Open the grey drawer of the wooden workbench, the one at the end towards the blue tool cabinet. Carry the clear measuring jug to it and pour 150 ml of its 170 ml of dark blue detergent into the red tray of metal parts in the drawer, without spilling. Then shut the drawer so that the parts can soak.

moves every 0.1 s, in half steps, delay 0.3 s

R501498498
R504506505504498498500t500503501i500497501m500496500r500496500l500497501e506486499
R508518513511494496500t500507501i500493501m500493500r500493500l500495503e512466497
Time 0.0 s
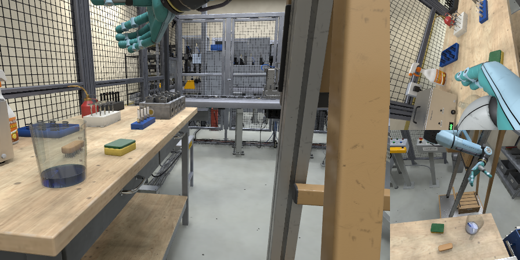C512 R458474393401514504508533594096t515488623i521606624m504606625r487607622l472604602e534434449

R510532530517488490500t500510501i500490501m500490500r500490500l500493504e527440498
R509544544524482485500t500511500i500490500m500489500r500490500l500494503e539426504
R507550560527478480500t500510500i500490500m500489500r500489500l501494503
R503552565527474478500t500511500i500490500m500489500r500489500l501494503
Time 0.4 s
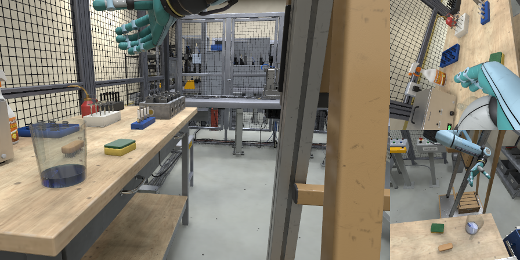C512 R458477394401515502507529595093t515493624i521600626m504601625r488601622l472601604e535431449

R502552567527472478500t500511500i500489500m500489500r500489500l500492503
R501550566525470476500t500511500i500489500m500489500r500489500l500491502
R501548566527468478500t500511500i500489500m500489500r500489500l500491500
R499548564526468479500t500510500i500489500m500489500r500489500l500492499
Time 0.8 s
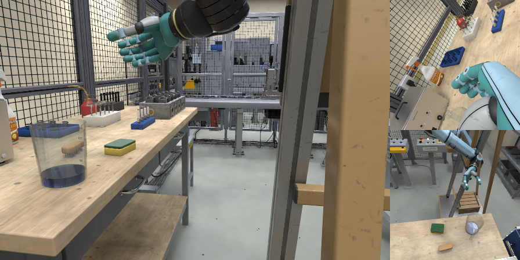C512 R459486404404527492495514599066t515506624i521587626m504587625r488587622l473593608e542421451

R501550566526468482500t500508500i500495500m500495500r500495500
R502552564526468482500t500502500i500496500m500496500r500496500l499495499
R506556565528468483500t500503500
R509560562530468487500t500503499i500496499m500498499l500496500
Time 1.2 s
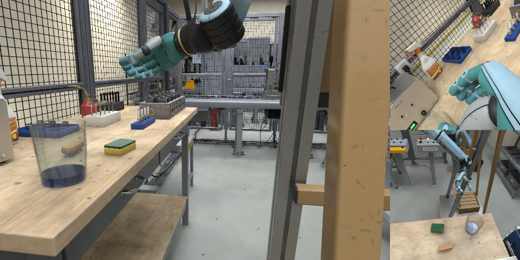C512 R459496415411541479477500597039t515519624i521573626m504573625r488574622l473579609e552418459

R514566558530470490500t501514497i500492498m500495499l500497500
R519570554532470494500t500499500i500499500m499500500
R528574549535472496500t500497501i500503501m500501501
R534578545536474499500
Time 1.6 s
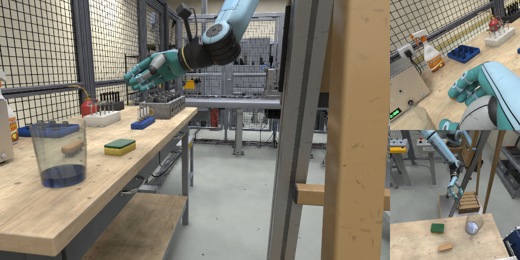C512 R460505425420552472460488591034t515522624i521570625m504571625r488572622l472575609e559417464

R540582537539478502500
R544586535539482504500
R548586529542484507500
R554588525541486508500
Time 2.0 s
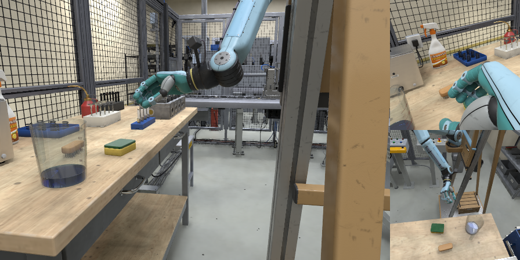C512 R465521435427562470443469576033t515523624i521570626m504571626r488571622l472573609e562424470

R558590519543488510500e503598530
R560590517543492510500e507602530
R559590515543494510500
R559590512543494510500
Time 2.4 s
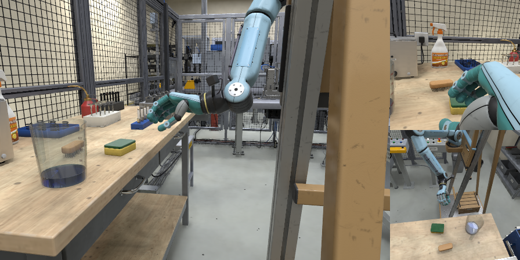C512 R474537441427565479438449560033t515523624i521571626m504571626r488571622l472573609e562436475

R559592512544496508500
R560592513542496507500
R558588516544496505500
R554584518540496503500
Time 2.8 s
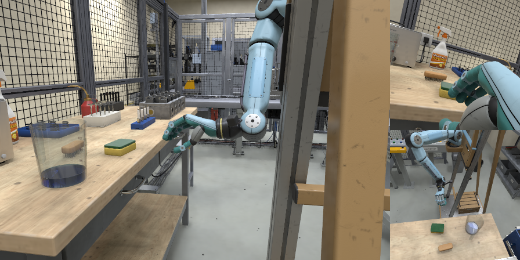C512 R484553445424565494439432541033t515523624i521571626m504571626r488571622l472573609e562454479

R542572517536496499500
R531554516527496498500
R517534510517496498500
R508514506
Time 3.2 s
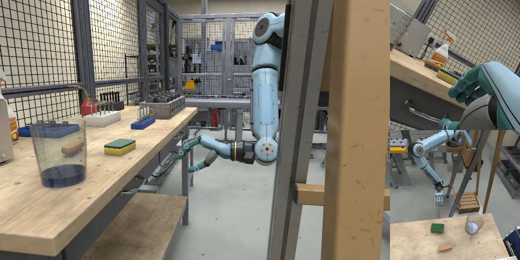C512 R494569449422562509440422520033t515523624i521571626m504571626r488571622l472573609e561471479

hold
hold
R501498498
hold
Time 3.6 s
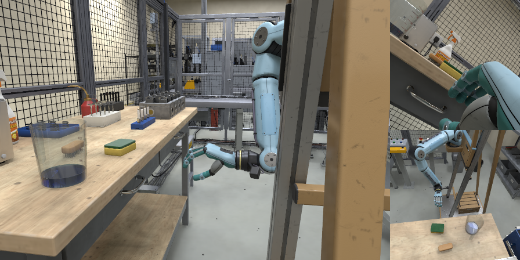C512 R497575451422562513439421511033t515523624i521571626m504571626r488571622l472573609e560477478

hold
R501496498502500501500
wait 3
R487508500500500503500
R470518503501500508500
R447534507504500515500
R428546513504500521500
R411556515504500525500
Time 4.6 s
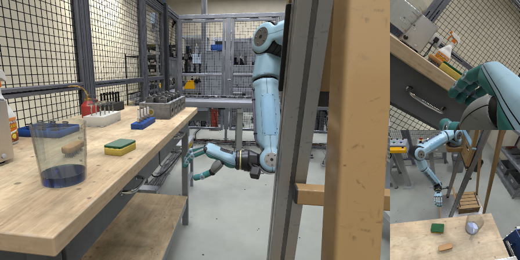C512 R497575451422561514440421510033t515523624i521571626m504571626r488571622l472573609e560477477

R402560517504500528500
R402552517503500522500
R405538513504500515500
R410520513503502510500
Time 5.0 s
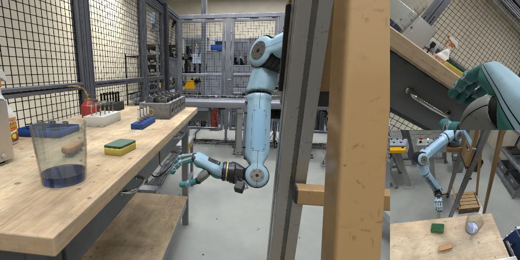C512 R484582453415551514449414509033t515523624i521571626m504571626r488571622l472573609e557490473

R418510513
R429506511
R440504510
R452504507
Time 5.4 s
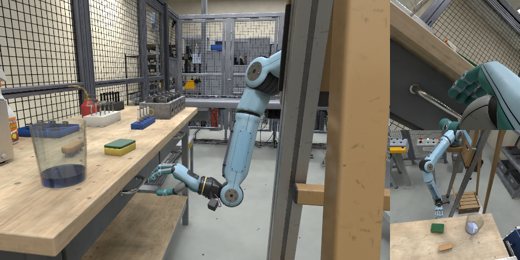C512 R467590456410541515459409507033t515523624i521571626m504571626r488571622l472573609e553505464

R464500505m500501500
R476498502
Rm500502500
hold
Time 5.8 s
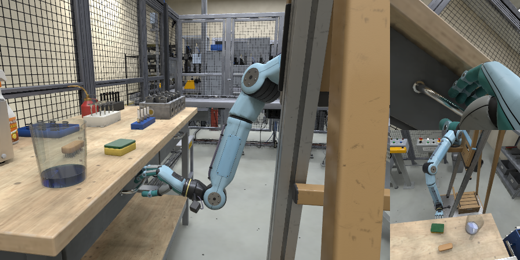C512 R455591458410540516460408507032t515523624i521571626m504569625r488571622l472573609e549509459

Rm500503500
hold
Rt500502500i500497500m500499500r500498500l500498500
Rt500505500i500494500m500496500r500495500l500495500
Rt500505500m500496500r500495500l500495500
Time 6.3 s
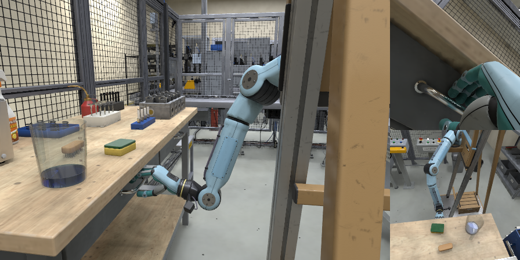C512 R452592458410540516461408507032t515523624i521571626m504569625r488571622l472573609e548510457

Rt500505500i500494500m500496500r500495500l500495500
Rt500505500i500494500m500496500r500495500l500495500
Rt500504500i500494500m500496500r500495500l500495500
Rt500504500i500494500m500495500r500495500l501495500
Rt500504500i500494500m500495500r500495500l501495500
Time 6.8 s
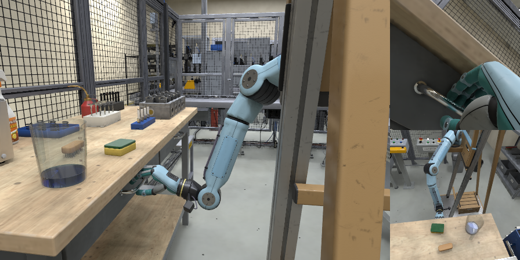C512 R452591458410540516461408507022t515528624i521565626m504565625r488566622l472568609e548510457

Rt500505500i500494500m500495500r500495500l500495500
Rt500505500i500493499m500495500r500495500l500495500
Rt499505500m500495500r500494500l500495500
Rt499505500m500495500r500494500l500495500
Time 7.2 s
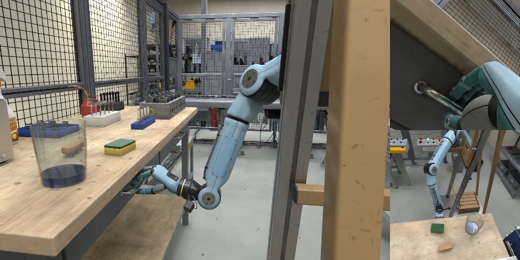C512 R452591458410540516460409507011t515533624i521557626m504559625r488560622l473562609e548510457

R503498500t500505500i500500501m500496500l500496500
R512498497t502515494i499493497m500497498r500495500l501499500
R526500495t504530485i498484492m500495496l501497499
R546500492t506540475i498476487m501492494r501493496l501496499
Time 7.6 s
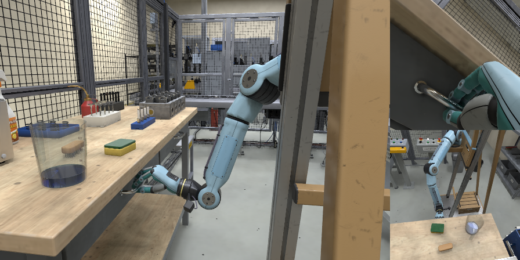C512 R452591458410540516460409507000t515538625i521551625m504553625r488553622l472556609e548510457

R570498487t505538477r502491495
R594496481498498499500m500495498
R608494479498500496500t505536479i497477488m500495498r501493497l501494498
R616494479496500492500r501494497
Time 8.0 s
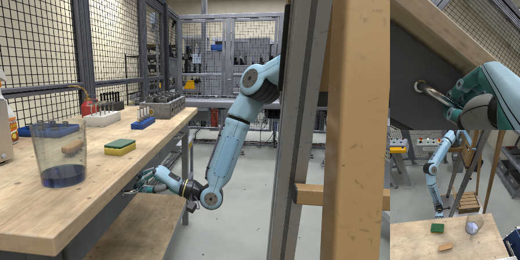C512 R455592458410540516460409507000t516541624i525550625m504548622r487551623l473556610e549509458

R621494479494500488500
R624494478494498485500e532462541
R624496478495500484500
R622496477495500484500
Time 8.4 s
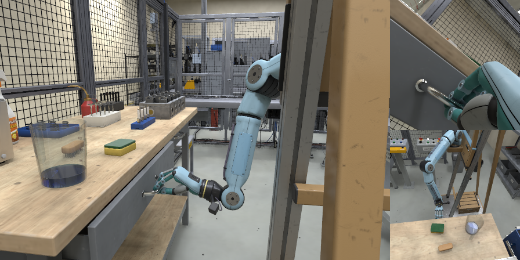C512 R472592455411543516458410506000t515541623i521550625m505547622r487550622l472556610e555505465

R622494477495500484500
R622494477493500482500
R622494477493500482500e564482541
R620494477493500482500e570486540
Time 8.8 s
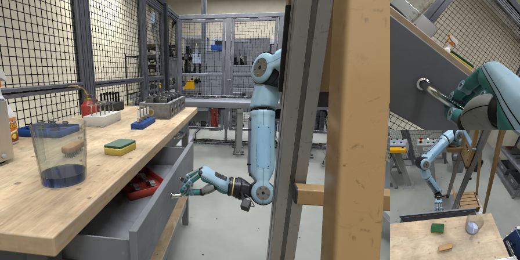C512 R494592452416551516449414508000t515541624i521549625m505546622r487550622l472555610e560499472

R620496477493498482500e585490544
R617496478495498484500t506538478i498479489l503496499e586492539
R612496477495498484500e574492531
R597494478494500485500e553492520
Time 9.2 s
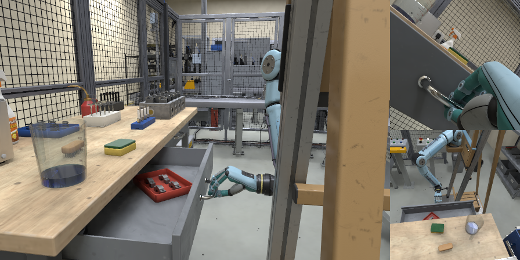C512 R516592448422560515440420510000t515540624i520549625m505546622r487549622l472555609e570496478

R579494482494500488500e533492512
R556494485496500492500
R538494489496500495500
R522494491
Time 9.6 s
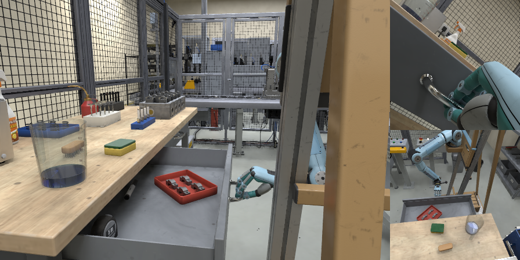C512 R535592445428568513433427511000t515540624i521549625m505546622r488549621l473556610e583495484

Rr501497498l501495498
hold
hold
Rt505530485i498485492m500497498r500498499l501496499
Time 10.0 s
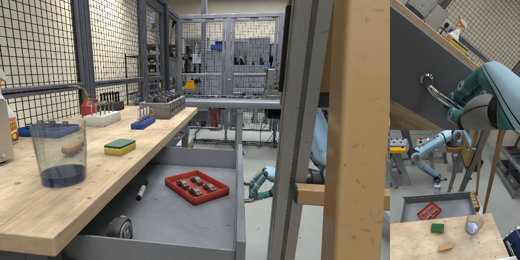C512 R544592444431571513430429512000t515540624i521549625m505546622r488548621l473556610e586495485

Rt501511496i499495498m500499499r500499500l501499500
R502494494t500499500i500501500m500501500r500501500l500501500
hold
Ri500501500m500501500r500501500l500501500
Rt500501500m500501500r500501500l500501500
Rt500499500i500502500m500503500r500503500l500503500
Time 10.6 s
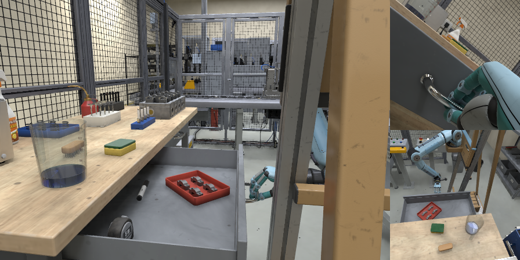C512 R544592443431571512430430512000t514538624i521550625m505547622r488550621l472557610e586495485

Rt501495499i500511500m500510501r500509500l500507500
Rt501490499i500517500m500513501r500513500l500507500
Rt501487499m499518502r500514500l500508500
Rt500488500i500511500m499515502r500513500l500509500
Rt500489501i500509501m499513502r500511500l500511500
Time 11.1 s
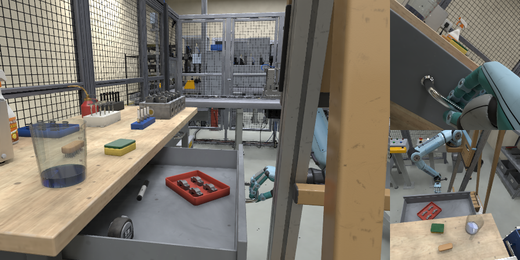C512 R544592443431571512430430513002t515535624i521554625m505551623r488554621l473560610e586495485

Rt500490501i500510500m500511501r500512500l500513500
Rt500489500i500511500m500511500r500511500l500513500
Rt500489500i500511500m500514500r500512500l500512499
Rt500488500i500511500m500518500r500511500l501508500
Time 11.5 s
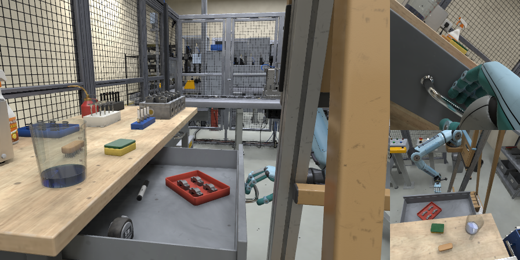C512 R544592443431571512430430512035t515521624i521571625m504571625r488571621l473572610e586495485

Rt500488500i500515500m500523500r500511500l500507499
Rt500489500i500518499m500524498r500511500l500507498
Rt500489500i500521498m500524497r500511500l499510496
Rt500489499i500521495m500524496r500511500l499510495
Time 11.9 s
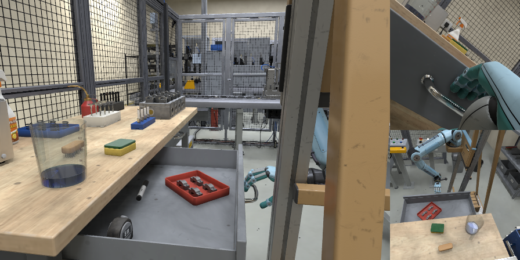C512 R545592443431571512430430513060t515508624i521583626m504582625r488586622l473587609e586495485

Rt500491499i500516495m500521497r500510500l499510495
Ri500511495r500507500l499507496
Ri500501499
Ri500497501m499505499
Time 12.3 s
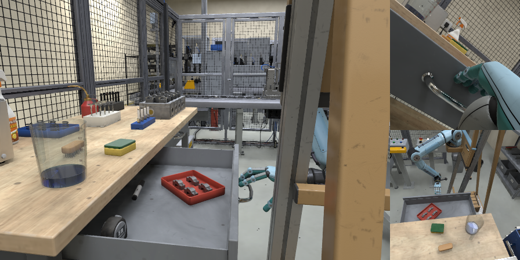C512 R544592443431571512430430512096t515493624i521605624m504608623r488600622l472598606e586495485

Ri500495502m499502500l500503498
Rm499500500
Rm499498501
Rm499496501
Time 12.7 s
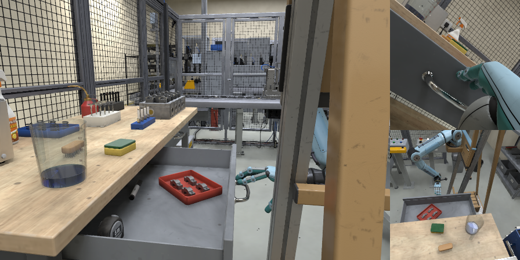C512 R544592443431571512430430513096t515488623i521607624m504617623r488607622l472601604e586495485

Rm500495502
Rm500494501
Rm501494501
hold
hold
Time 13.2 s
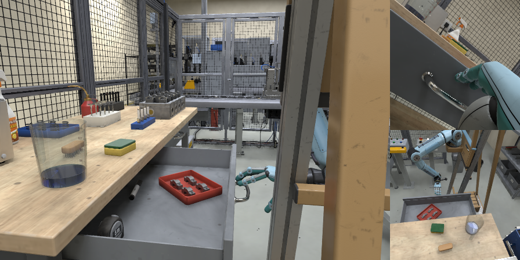C512 R544592443431571512430430512096t515488623i521604625m503613624r488607622l473601604e586495485

hold
Rm500499500
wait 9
R503496500
R510488497e524492508
R521476496e545484516
R535460494e550472520
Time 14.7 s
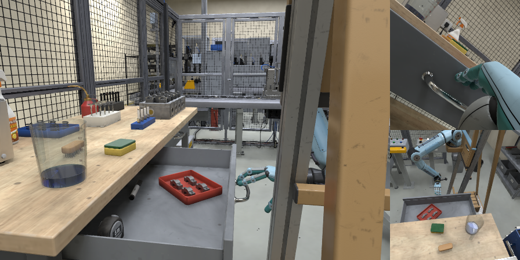C512 R544592443431571512430430512096t515488623i521604625m504606625r488607622l473602604e586495485

R540442493498498499500
R533416492493498500500
R520394497488496499500
R504376498482496497500
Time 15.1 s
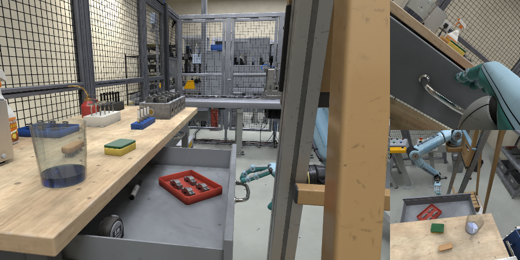C512 R547588443431571512430430512096t515488623i521604625m504606625r488607622l473602604e592492487

R487372500478494496500e481352508
R457384498469496494500e464352495
R424404495463496492500e444358481
R394432491460500490500e432382471
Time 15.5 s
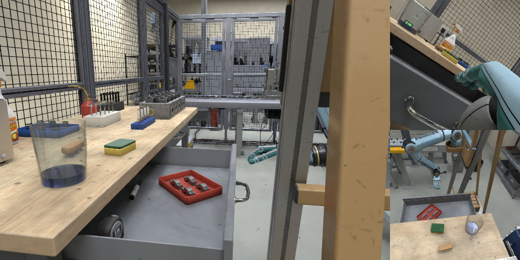C512 R552571442432573507429432515096t515488623i521604625m504606625r488607622l473602603e595476491

R378456489458502489500e428404466
R371470485458504489500e430428463
R368476486458504489500e436438462
R368476486460504490500e445448463
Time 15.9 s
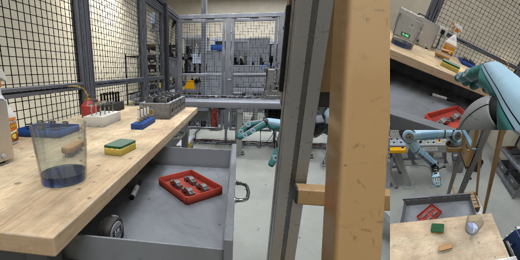C512 R540554441435576490425440527096t515488623i521604625m504606625r488607622l473602603e586451488

R368476489459504492500e452456467
R369476491458502493500l499502499e457464470
R369478494458500496500
R368478499460496497500
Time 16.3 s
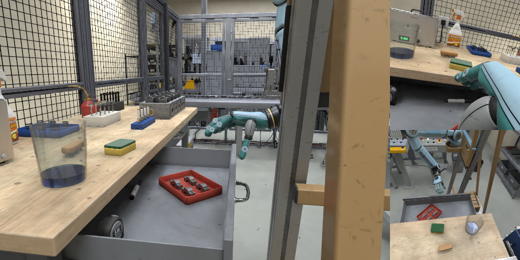C512 R517549438440575471422454543096t515488623i521604625m504606625r488607622l473602603e574439482

R369478501458492499500
R369476504460490500500
R368476506460486503500e483538502
R368478509460484503500e472544497
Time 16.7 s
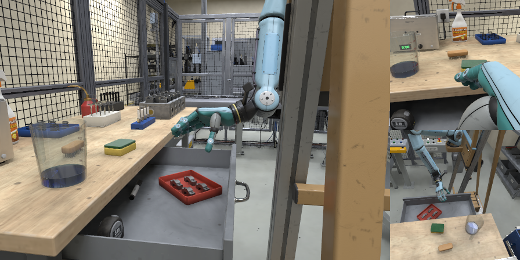C512 R493545436443566452421470553096t515488623i521604625m504606625r488607622l472604602e568435477

R370478510460482503500e462552491
R370478510460482503500e452562487
R370478510460482503500e443568479
R378480509463482502500
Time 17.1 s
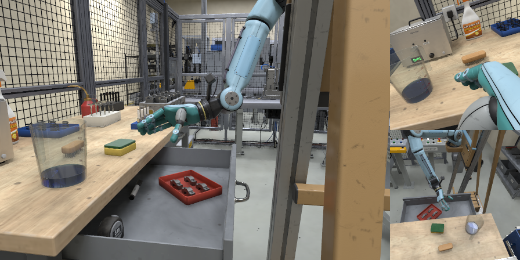C512 R469541436447551432416483552096t515488623i521604625m504606625r488607622l472604602e564440477

R394486505467484500500
R419488501476488499500
R444492501483494500500
R473496500
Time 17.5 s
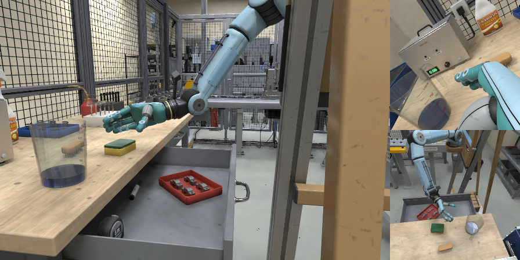C512 R446536437456531416411494545096t515488623i521604625m504606625r488607622l472604602e554451473

hold
R498498499500500500500
hold
hold
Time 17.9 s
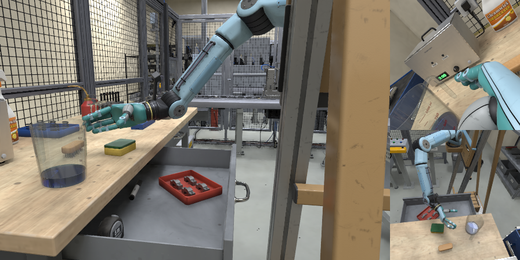C512 R435534438461521410408500540096t515488623i521604625m504606625r488607622l472604602e546458468

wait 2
Ri500502499
Rt500495499i500507497m500503499r500501500
Rt498487494i500516492m500510495r500506497l500503498
Rt500481489i500523486m500514491r500511493l500507495
Rt503482487i500521485m500520486r500519487l498515488
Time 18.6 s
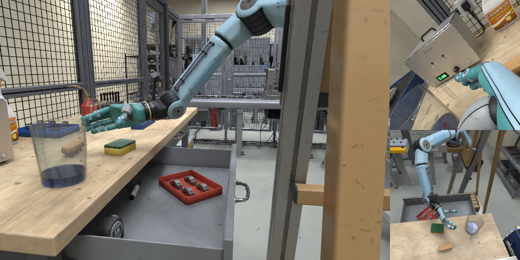C512 R434534438461521410408500540096t515488623i521603625m504606625r488607622l472604602e545458468

Rt503488489i500513488m500514489r500514489l498516486
Rm500510492
Rt498498497r500507494
Rr500505496l499504495
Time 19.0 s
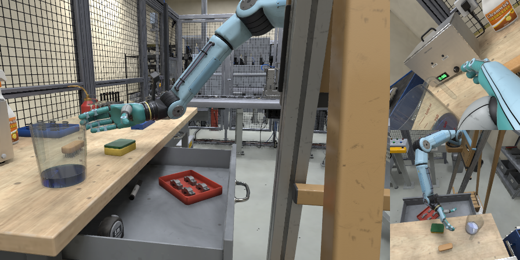C512 R434534438461521410408500540096t516467611i521626612m504624614r488622612l471614595e545458468

R501500496497500500500t499502502i500496503m500496503r500498502l501497503
R496508485492500504500t500505505i500493506m500493506r500492507l502495505
R488520469485502506500t500509507i500490508m500490508r500489509l502495505
R481534448476502512500t500510507i500495504m500495504r500495504l500497503
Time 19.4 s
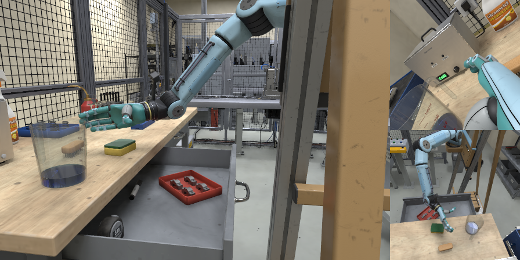C512 R434534438461521410408500540096t515464607i521629607m504631608r487630605l470623586e545458468

R475540434470502513500t500502502i500494504m500495504r500496503
R471538426473502512500t500499500i500497502m500497502
R468528426480502510500t500499500m500497502
R472516431t500502501
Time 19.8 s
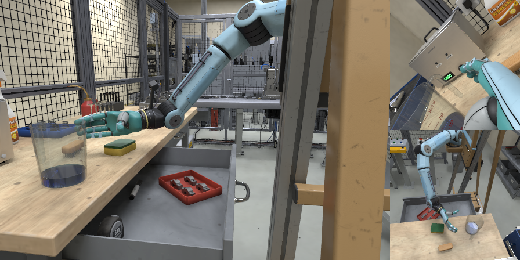C512 R432538431460509409409500541096t515473614i521621615m504622616r488620613l472615594e544465467

R477506438
R478502443497500500500t500507503i500495502m500497501
R478500446t500502501i501500500m500500501
R481500453t499500500i500501499m500501499r500501499e487510480
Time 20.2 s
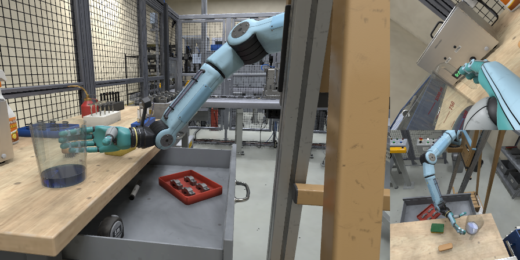C512 R426543419459497409409500541096t515474615i521618617m504618618r488619615l472615594e539479461

R486498462i500503499m500501499r500500499e490512487
R492498477t500499500i500501500
hold
hold
